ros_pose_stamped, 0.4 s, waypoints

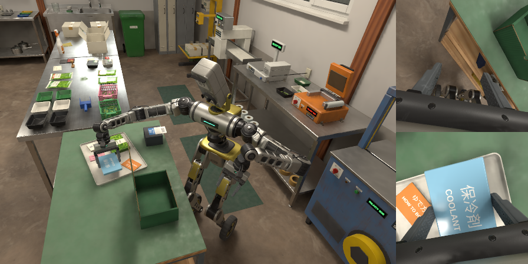R 547 -362 913, 14 31 -94, 92 -39 1, 100. L 384 288 1018, 37 -20 -91, 7 -97 24, 72. Base. Camera 1107 605 1880, -67 -46 -58, -59 80 5
right_pose: {position: {x: 0.5475, y: -0.3615, z: 0.9134}, orientation: {x: -0.821, y: -0.545, z: -0.147, w: 0.090}}
right_gripper: {position: 0.0997}
left_pose: {position: {x: 0.3842, y: 0.2876, z: 1.0183}, orientation: {x: 0.975, y: 0.060, z: 0.184, w: 0.113}}
left_gripper: {position: 0.0720}
base: {forward: 0.0000, left: 0.0000, turn_left: 0.000}

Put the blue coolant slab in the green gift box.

right_pose: {position: {x: 0.4232, y: -0.2713, z: 0.9635}, orientation: {x: -0.838, y: -0.518, z: -0.146, w: 0.089}}
right_gripper: {position: 0.0960}
left_pose: {position: {x: 0.3843, y: 0.2875, z: 1.0185}, orientation: {x: 0.975, y: 0.060, z: 0.184, w: 0.113}}
base: {forward: -0.0001, left: 0.0000, turn_left: 0.000}
